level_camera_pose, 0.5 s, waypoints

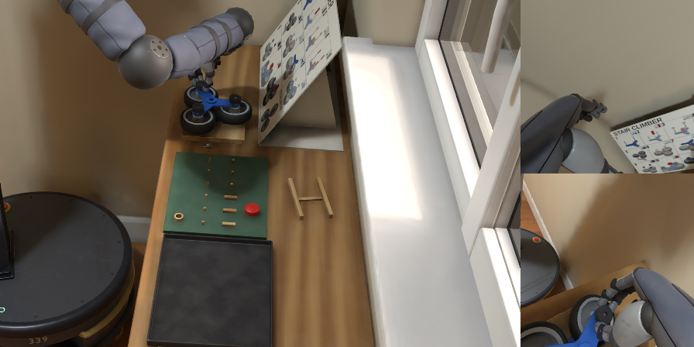R -58 980 1531, 0 100 -1, -54 1 84, 18, tips 14 29 124, 24 62 126, 6 62 125, -10 40 60, -21 39 54. L 102 503 1656, 0 100 0, -97 0 -24, 96, tips 15 12 123, 21 -106 124, 4 -106 125, -13 -107 122, -28 -104 102. Camera 1815, 5 63 78, 100 -8 0
R486745633500600499446501584018t500500500i500500500m500500500r500500500l500500500 L525626664500600500403500476096t500500500i500500500m500500500r500500500l500500500

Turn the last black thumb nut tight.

R485745633499600499540501592004t504513497i499493498m500493497r500501497l500501497
